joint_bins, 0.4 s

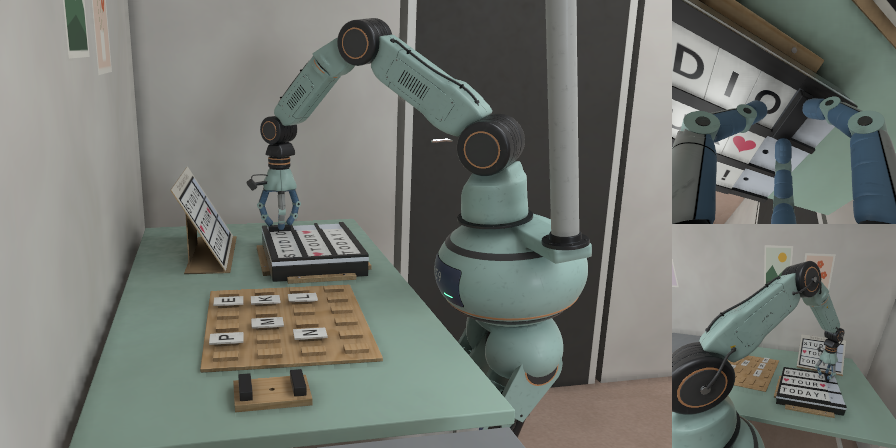R joints 44 44 87 7 44 43, 393 -402 82, 1 -1 -100, -3 -100 1, 42, tips 0 -27 147, 26 14 146, -26 14 146. Torso joints 290. Base. Camera 612 1329 541, -20 -94 -26, -98 21 0

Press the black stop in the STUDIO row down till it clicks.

128 131 127 128 126 128 79 128 128 128 130 130 128 128 128 128 128 128 128 128
